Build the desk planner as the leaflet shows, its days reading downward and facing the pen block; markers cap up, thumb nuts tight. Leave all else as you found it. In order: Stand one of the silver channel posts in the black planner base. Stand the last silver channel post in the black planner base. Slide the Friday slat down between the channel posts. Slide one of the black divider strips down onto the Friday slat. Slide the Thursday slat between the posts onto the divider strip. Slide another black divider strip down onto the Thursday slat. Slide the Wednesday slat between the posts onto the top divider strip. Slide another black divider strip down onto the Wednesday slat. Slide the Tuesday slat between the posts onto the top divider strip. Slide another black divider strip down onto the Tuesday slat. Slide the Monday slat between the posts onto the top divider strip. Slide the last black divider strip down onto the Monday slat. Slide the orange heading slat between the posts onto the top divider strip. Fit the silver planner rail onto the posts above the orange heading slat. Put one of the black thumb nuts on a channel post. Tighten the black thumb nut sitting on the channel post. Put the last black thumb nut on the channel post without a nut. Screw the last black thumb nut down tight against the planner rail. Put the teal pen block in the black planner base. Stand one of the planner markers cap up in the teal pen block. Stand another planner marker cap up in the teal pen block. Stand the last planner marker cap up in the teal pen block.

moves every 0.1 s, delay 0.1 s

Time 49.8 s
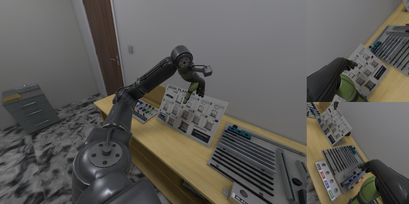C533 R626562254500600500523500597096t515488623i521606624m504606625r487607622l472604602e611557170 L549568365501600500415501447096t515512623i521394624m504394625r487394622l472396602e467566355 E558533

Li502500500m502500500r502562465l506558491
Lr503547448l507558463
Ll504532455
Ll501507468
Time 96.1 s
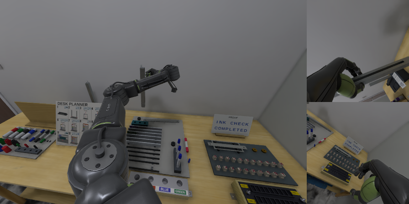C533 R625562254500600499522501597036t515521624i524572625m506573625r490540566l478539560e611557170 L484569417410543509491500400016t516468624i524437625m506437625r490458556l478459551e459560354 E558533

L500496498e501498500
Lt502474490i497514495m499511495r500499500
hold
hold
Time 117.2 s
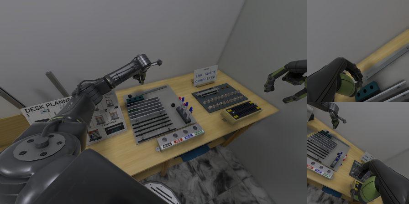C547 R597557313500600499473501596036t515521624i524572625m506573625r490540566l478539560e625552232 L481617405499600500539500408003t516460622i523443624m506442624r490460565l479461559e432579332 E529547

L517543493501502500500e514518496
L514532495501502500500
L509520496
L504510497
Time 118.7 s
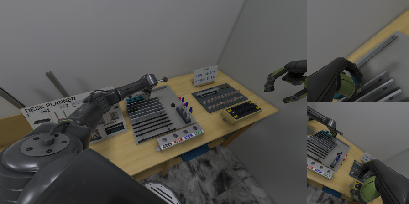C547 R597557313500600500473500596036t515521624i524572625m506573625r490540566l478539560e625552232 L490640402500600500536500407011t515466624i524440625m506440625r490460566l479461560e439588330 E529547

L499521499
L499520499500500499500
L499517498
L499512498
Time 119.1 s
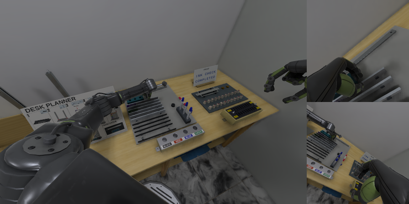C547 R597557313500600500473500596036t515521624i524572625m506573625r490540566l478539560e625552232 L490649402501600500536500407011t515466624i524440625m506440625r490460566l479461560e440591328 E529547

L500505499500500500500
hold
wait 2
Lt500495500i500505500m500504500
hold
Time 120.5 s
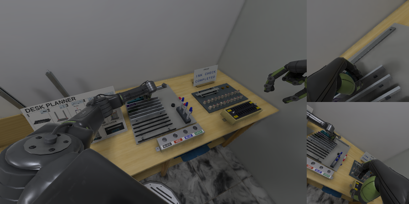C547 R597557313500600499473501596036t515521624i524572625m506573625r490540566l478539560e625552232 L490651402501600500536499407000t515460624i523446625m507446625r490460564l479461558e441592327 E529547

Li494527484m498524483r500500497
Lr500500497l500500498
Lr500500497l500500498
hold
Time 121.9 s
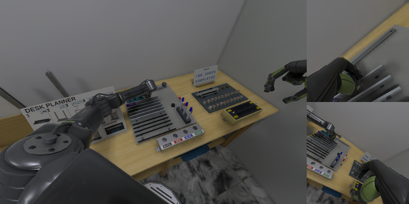C547 R597557313500600499473501596036t515521624i524572625m506573625r490540566l478539560e625552232 L490648402501600500536499407000t515459623i524446625m506446625r490457556l478458551e440592328 E529547

L488459502501499500500e488483506
L475456504501498501500e480480505
L463456506502498501500e474480502
L455458508502498501500e470481498
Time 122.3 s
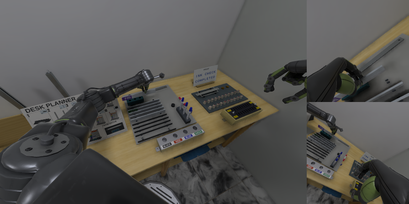C547 R597558313500600500473500596036t515521624i524572625m506573625r490540566l478539560e625552232 L483630404500600501537501407000t515459623i524446625m506446625r490457556l478458551e434585330 E529547

L452460509502497502500e471479497
L452461508503497502500e473480496
L457463507503497501500
L462467506502497501500
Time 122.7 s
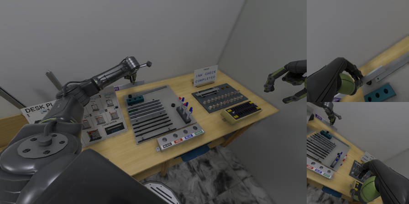C547 R597557313500600499473501596036t515521624i524572625m506573625r490540566l478539560e626552232 L462614408498600506541506409000t515459623i524446625m506446625r490457556l478458551e420576328 E529547

L472475504501498501500
L482483503501499501500
L491491501
hold
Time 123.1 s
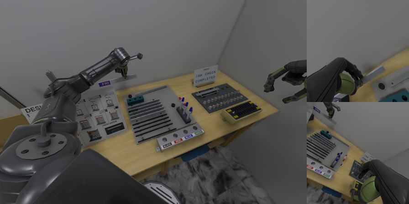C547 R597557313500600499473501596036t515521624i524572625m506573625r490540566l478539560e626552232 L451604410497600507543508410000t515459623i524446625m506446625r490457556l478458551e414571326 E529547

Lt508453466
hold
hold
hold
B498501500
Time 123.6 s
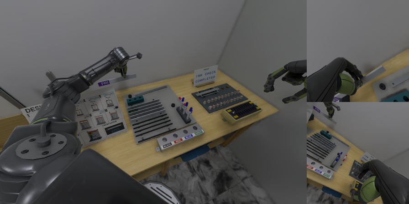C547 R597558313500600499473501596036t515521624i524572625m506573625r490540566l478539560e625552232 L451604410496600507543508410000t514459623i524447625m506446625r490457556l478458551e413571326 E529547

B494505499
B487510497
B479515496
B472520495
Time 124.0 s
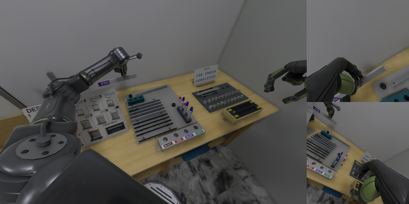C547 R597558313500600499473501596036t515521624i524572625m506573625r490540566l478539560e624552232 L450604410496600507543508410000t514459623i524447625m506446625r490457556l478458551e412571325 E529547

B466525494
B461529492
B457533491
B453536491
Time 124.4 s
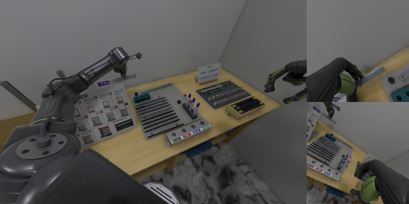C547 R597557313500600500473500596036t515521624i524572625m506573625r490540566l478539560e625552232 L450604409496600507543508410000t514459623i524447625m506446625r490457556l478458551e412571325 E529547

B449538490
B447539490
B445541489
B444542489
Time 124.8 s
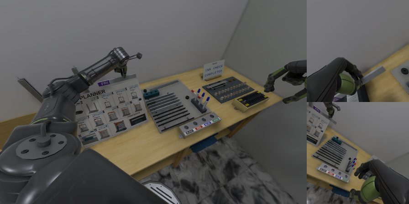C547 R597558313500600499473501596036t515521624i524572625m506573625r490540566l478539560e625552232 L451604410496600507543508410000t514459623i524447625m506446625r490457556l478458551e413571325 E529547

B444542489
B446541490
B448539490
B450536490
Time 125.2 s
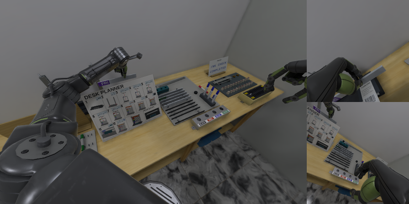C547 R597557313500600500473500596036t515521624i524572625m506573625r490540566l478539560e626552233 L451604410497600507543508410000t514459623i524447625m506446625r490457556l478458551e414571326 E529547

B454533491
B460530492
B465527493
B470523494
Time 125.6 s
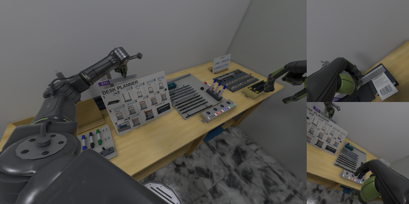C547 R598557313500600500473500596036t515521624i524572625m506573625r490540566l478539560e626552233 L452604410497600507543508410000t514459623i524447625m506446625r490457556l478458551e415571327 E529547

Lt509453467m498525483 B476517496
B483512497
B490507498
hold
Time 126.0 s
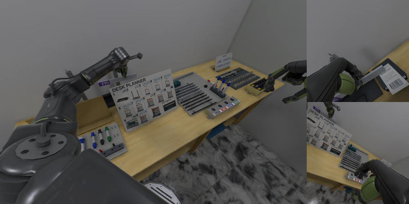C547 R598557313500600500473501596036t515521624i524572625m506573625r490540566l478539560e627552233 L452605410497600507543508410000t515459623i524447625m506446625r490457556l478458551e415571326 E529547

hold
hold
hold
hold
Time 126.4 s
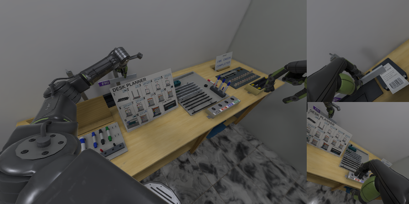C547 R598558313500600499473501596036t515521624i524572625m506573625r490540566l478539560e625552232 L451605410496600507543508410000t515459623i524447625m506446625r490457556l478458551e414571326 E529547

hold
hold
hold
hold
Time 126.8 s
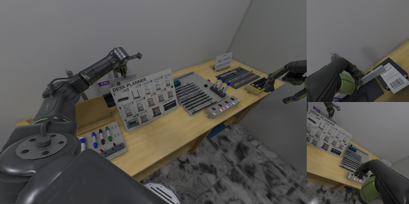C547 R597557313500600500473500596036t515521624i524572625m506573625r490540566l478539560e626552233 L451604410497600507543508410000t515459623i524447625m506446625r490457556l478458551e414571326 E529547

hold
E504498
E524488
E554474
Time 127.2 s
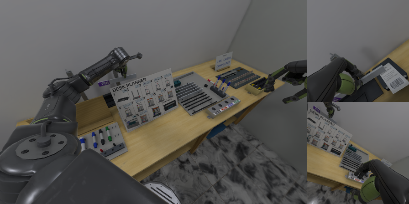C547 R598558313500600499473501596036t515521624i524572625m506573625r490540566l478539560e625552232 L452605410496600507543508410000t515459623i524447625m506446625r490457556l478458551e414571326 E529547

E584459
E601452
E597454
E573465
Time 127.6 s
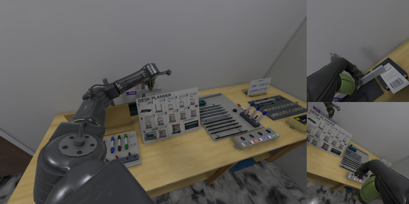C538 R617560279500600499502501600036t515521624i524572625m506573625r490540566l478539560e621555194 L506607415499600508515508401000t515459623i524447625m506446625r490457556l478458551e445574345 E546538

hold
hold
hold
hold
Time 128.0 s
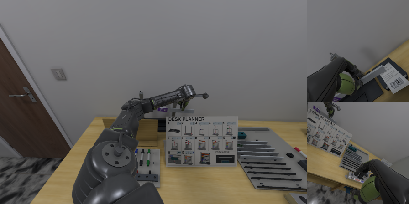C532 R626563248500600499527501596036t515521624i524572625m506573625r490540566l478539560e608557164 L552610407501600508490508401000t515459623i524447625m506446625r490457556l478458551e476577354 E561532

hold
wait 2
L496491501
L492483504501499500500
L487472509
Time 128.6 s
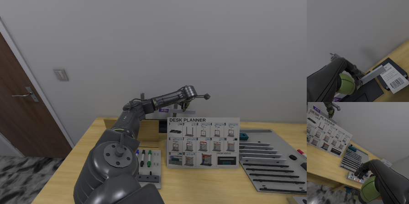C531 R626563247500600499527501596036t515521624i524572625m506573625r490540566l478539560e608557164 L552609407501600508490508401000t515459623i524447625m506446625r490457556l478458551e476576354 E561531

L483463512502499500500
L479455515502498500500
L477451518502498500500
L472455522503498500500
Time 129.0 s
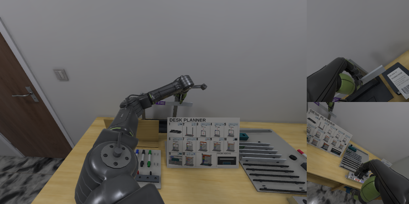C531 R626563247500600499527501596036t515521624i524572625m506573625r490540566l478539560e608557164 L545594412501599510492510401000t515459623i524447625m506446625r490457556l478458551e474571355 E561531

L467463525503497500500
L465477527503497500500t508454468i493527484m498525482
L467490526504497500500
L474498519503498500500
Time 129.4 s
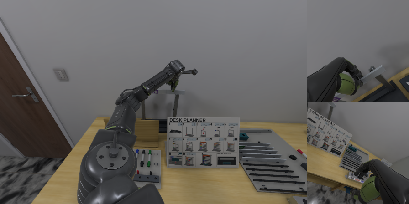C531 R626563247500600500527501596036t515521624i524572625m506573625r490540566l478539560e608557164 L532579424500599514496514401000t515459623i524447625m506446624r490457556l478458551e469566356 E561531

L482498512502498500500
L491498505
L498498500501500500500
hold
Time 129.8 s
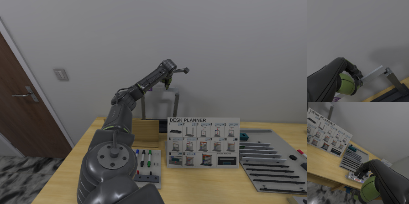C531 R626563247500600499527501596036t515521624i524572625m506573625r490540566l478539560e608557163 L524579430500599517499517401000t515459623i524447625m506446624r490457556l478458551e466565355 E561531

hold
L498500497506500500500
L498502496512500500500
L498503494515500500500
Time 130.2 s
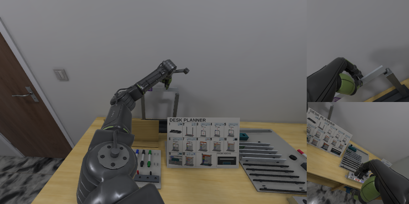C531 R626563247500600499527501596036t515521624i524572625m506573625r490540566l478539560e608557163 L524579430500598521498521402000t515459623i524447625m506446624r490457556l478458551e463565355 E561531

L498503493517499500500
L498505493518500500500
L499505493518500500500
L499504494516500500500
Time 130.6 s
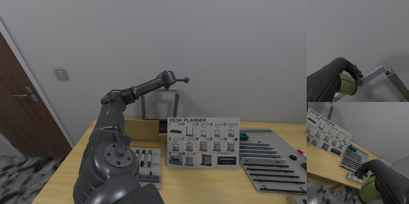C531 R626563247500600500527501596036t515521624i524572625m506573625r490540566l478539560e608557163 L523581429500590544499544410000t515459623i524447625m506446624r490457556l478458551e454565353 E561531

L499504495513500500500
L499504497507500500500
L499504498
L499505498
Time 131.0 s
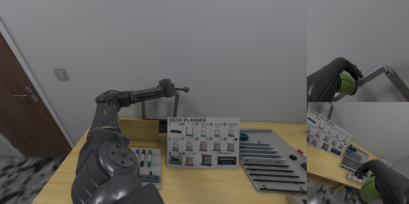C531 R626563247500600499527501596036t515521624i524572625m506573625r490540566l478539560e608557164 L523583428500580560499560420000t515459623i524447625m506446624r490457556l478458551e450564352 E561531

L499504498
L502502498
L504501498
L503501498501500499500
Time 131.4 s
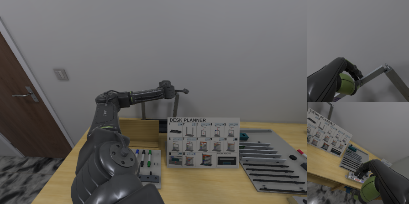C531 R626563247500600499527501596036t515521624i524572625m506573625r490540566l478539560e608557164 L523586428500580560499560420000t515459623i524447625m506446624r490457556l478458551e450564352 E561531

L500500499501500498500
L498500499499500498500
L497500500497500499500
L497499501493500499500
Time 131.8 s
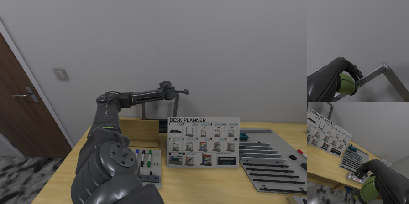C531 R626563247500600499527501596036t515521624i524572625m506573625r490540566l478539560e608557164 L524587428501580560500560420000t515459623i524447625m506446624r490457556l478458551e450565352 E561531

L498498503488500500500
L499498504485500501500
L499498505483500501500e515501505
L500499506481500500500e518501505
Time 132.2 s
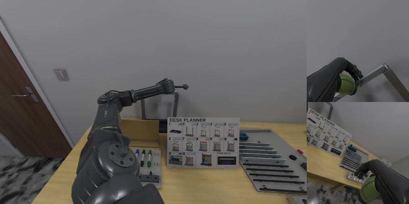C531 R627563247500600500527500596036t515521624i524572625m506573625r490540566l478539560e608557164 L523586430501588547500547412000t515459623i524447625m506446624r490457556l478458551e452565353 E561531

L500500506482500500500
L500500502489500500500
hold
L499497498
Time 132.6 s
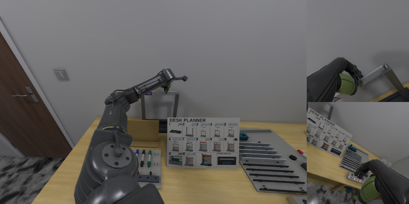C531 R626563247500600499527501596036t515521624i524572625m506573625r490540566l478539560e608558163 L523587431501597524500524403000t515459623i524447625m506446624r490457556l478458551e459566354 E561531

hold
hold
hold
L500500501495500500500
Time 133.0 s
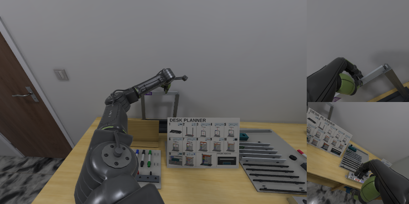C531 R626563247500600500527500596036t515521624i524572625m506573625r490540566l478539560e608558163 L523587431502597524500524403000t515459623i524447625m506446624r490457556l478458551e459566354 E561531

L500503502490501501500
L500509503489501501500
L500518502490500500500
L500529500
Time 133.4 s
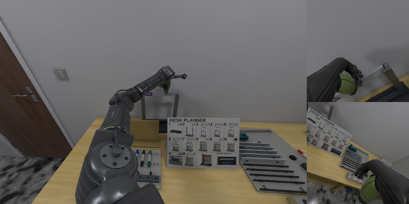C531 R626563247500600499527501596036t515521624i524572625m506573625r490540566l478539560e608558163 L523590432501599513499513401000t515459623i524447625m506446624r490457556l478458551e464566355 E561531

L499538499499500500500
L498542499i493528483m498526481
L498543499
L499543499
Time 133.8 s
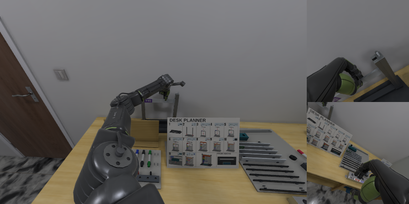C531 R626563247500600500527501596036t515521624i524572625m506573625r490540566l478539560e608558163 L523606433501600508499508400000t515459623i524447625m506446624r490457556l478458551e464570354 E561531

L500543498
L500542498
L499543499
L499542499e507512498
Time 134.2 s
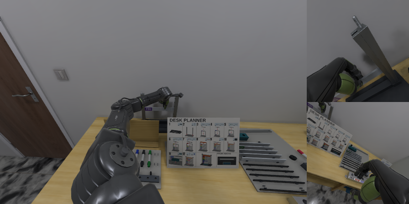C531 R626563247500600500527501596036t515521624i524572625m506573625r490540566l478539560e608558163 L523626432501600508499508400000t514459623i523447625m506446624r490457556l478458551e464576353 E561531

L499540498
L499531499
L499523499
L500515499
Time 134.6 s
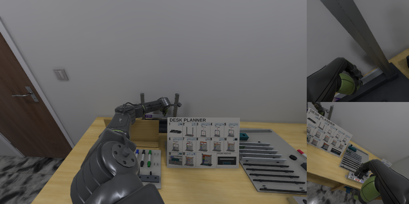C531 R626563247500600499527501596036t515521624i524572625m506573625r490540566l478539560e608557163 L523643433501600507499507400000t514460623i523447625m506446624r490457556l478458551e466581352 E561531

L499510498
hold
L499499499
hold
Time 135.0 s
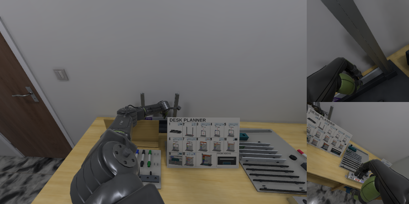C531 R626563247500600500527500596036t515521624i524572625m506573625r490540566l478539560e608557164 L523648433501600508499508400000t514460623i523447625m506446624r490457556l478458551e468584352 E561531

hold
Lt506463479i495522488m498520487
Lt501486495i498508497m499507496
Lt500501500i500499500m500499500
Lt500503500i500497500m500497500
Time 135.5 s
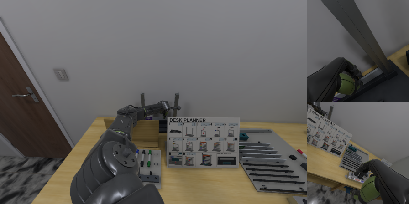C531 R626563247500600500527501596036t515521624i524572625m506573625r490540566l478539560e608557164 L523648433501600508499508400000t515460624i523447625m506446624r490457556l478458551e468584352 E561531

Lt500504500i500496500m500496500
hold
Lm500499500
L500498498i500498500m500499500r500502503l501502503
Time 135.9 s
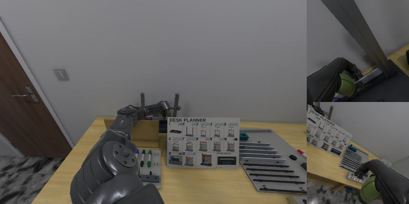C531 R626563247500600499527501596036t515521624i524572625m506573625r490540566l478539560e608557164 L523649433501600508499508400007t514464624i523443625m506442625r490457556l478458551e468584352 E561531

Lt501501500l500501503
Lr500502507l500502505
Li501499500r500500504l500501503
Lm500499500r500500503
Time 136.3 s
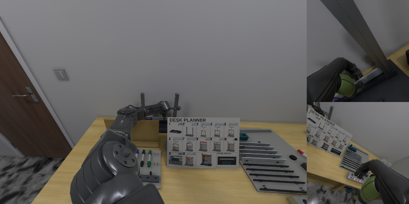C531 R626563247500600500527501596036t515521624i524572625m506573625r490540566l478539560e608557164 L523649433501600508499508400009t515466624i523441625m506441625r490459560l478460555e468584352 E561531

L500496499r500500502l500500502
L500489499r500500502
L500480498r500500502
L499470498r500500502l501500501
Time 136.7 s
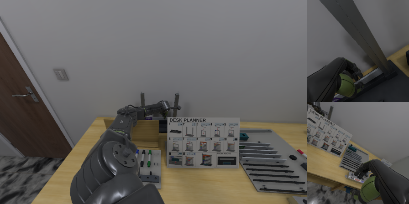C531 R626563247500600499527501596036t515521624i524572625m506573625r490540566l478539560e608557163 L523647433501600508499508400010t515466624i524440625m506440625r490459564l478460558e468583352 E561531

L500463496l501500501
L504457485500501501500r500501501
L509452472500503500500
L511451464499503500500
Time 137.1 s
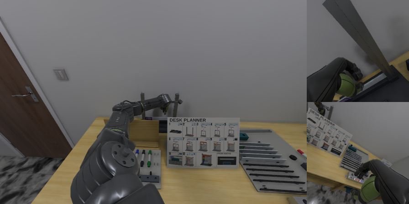C531 R626563247500600499527501596036t515521624i524572625m506573625r490540566l478539560e608557163 L524632430501600508499508400010t515466624i524440625m506440625r490459566l479460559e463577353 E561531

L512451459499504500500l500501501
L514453457499504500500
L515456455499504501500
L517461452499505501500
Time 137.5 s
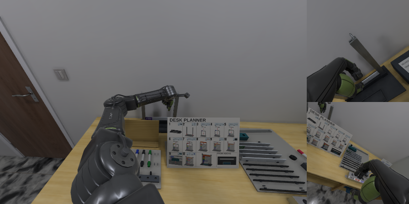C531 R626563247500600499527501596036t515521624i524572625m506573625r490540566l478539560e608557164 L529612414501600508493508401010t515466624i524440625m506440625r490460566l479461560e456570353 E561531

L519466448499506500500e504494502
L521472445499507500500
L521477443499508501500
L523484441498508501500
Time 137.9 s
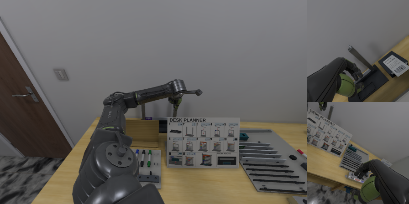C531 R626563247500600499527501596036t515521624i524572625m506573625r490540566l478539560e608557164 L537597392501600507485507401010t515466624i524440625m506440625r490460566l478461560e458567354 E561531

L524489441498508500500
L525491440499509500500
L524491440499509501500e537504503
L524491440498509501500e539492503
